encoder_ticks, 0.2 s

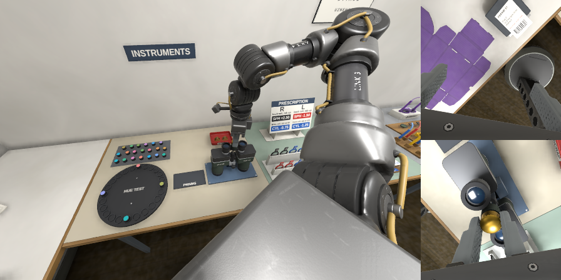R joints 139 59 -132 137 -74 17 119, 366 -383 1067, 0 0 -100, 68 -73 0, 25. L joints -3 142 2 102 -73 50 112, 371 529 1269, 0 0 -100, 0 -100 0, 110. Torso joints 764. Base. Head -39 44. Camera 114 -51 1464, 56 -45 -70, -63 -78 0
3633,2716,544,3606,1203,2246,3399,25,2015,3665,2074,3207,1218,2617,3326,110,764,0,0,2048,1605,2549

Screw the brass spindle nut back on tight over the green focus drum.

3636,2716,534,3600,1210,2248,3728,0,2014,3665,2074,3207,1218,2617,3327,110,765,0,0,2048,1606,2549
